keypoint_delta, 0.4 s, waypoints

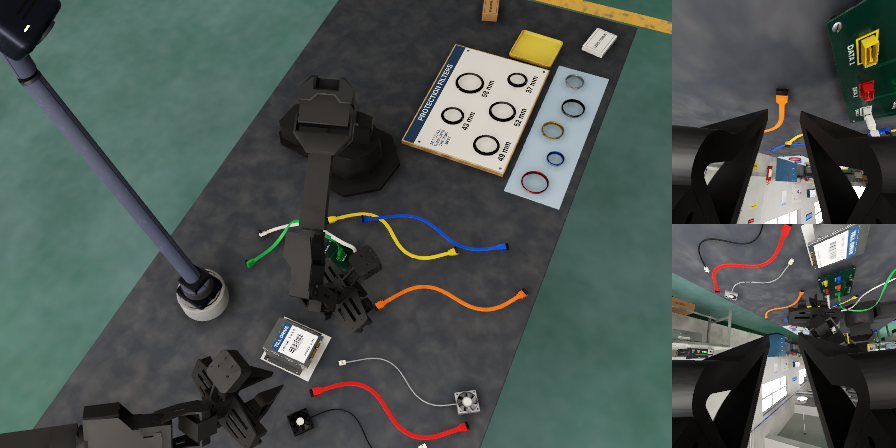R -175 1004 341, 63 57 53, -64 0 77, 26. L -24 1183 564, 51 81 28, -49 1 87, 29. Camera 1234, -6 85 53, 100 7 0

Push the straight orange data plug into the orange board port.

R501500500498500500498500499 L511530503501501497496501505
